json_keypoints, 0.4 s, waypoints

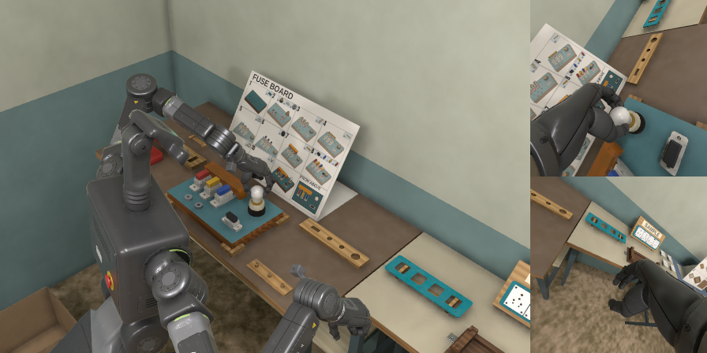R 359 -416 172, 0 0 -100, 100 0 0, 28, tips 15 25 125, 24 68 125, 7 68 125, -10 41 66, -21 39 59. L 443 178 126, 0 0 -100, -94 34 0, 34, tips 16 -24 124, 24 -71 125, 6 -74 125, -10 -43 56, -22 -42 51. Base. Camera -204 -1044 1272, 38 69 -62, 88 -48 1
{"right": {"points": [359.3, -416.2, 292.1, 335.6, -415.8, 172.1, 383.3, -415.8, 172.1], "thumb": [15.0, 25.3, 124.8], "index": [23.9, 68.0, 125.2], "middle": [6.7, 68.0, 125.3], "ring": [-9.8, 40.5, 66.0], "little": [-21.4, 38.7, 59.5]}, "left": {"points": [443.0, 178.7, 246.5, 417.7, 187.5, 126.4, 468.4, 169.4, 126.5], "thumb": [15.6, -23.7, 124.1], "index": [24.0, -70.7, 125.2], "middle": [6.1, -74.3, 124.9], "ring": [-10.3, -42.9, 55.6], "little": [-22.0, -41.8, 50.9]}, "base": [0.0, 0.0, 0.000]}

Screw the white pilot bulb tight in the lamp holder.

{"right": {"points": [360.5, -416.4, 291.6, 336.3, -415.9, 171.7, 384.5, -416.0, 171.6], "thumb": [15.2, 25.4, 124.8], "index": [23.7, 68.4, 125.8], "middle": [6.7, 68.2, 125.3], "little": [-21.2, 38.6, 59.5]}, "left": {"points": [444.6, 178.9, 248.1, 418.3, 187.6, 128.2, 469.7, 168.5, 128.1], "thumb": [15.6, -22.6, 124.2], "index": [24.0, -71.9, 125.3], "middle": [6.0, -75.5, 125.1], "ring": [-10.5, -43.2, 55.2], "little": [-21.2, -40.9, 51.7]}, "base": [0.1, 0.1, 0.000]}
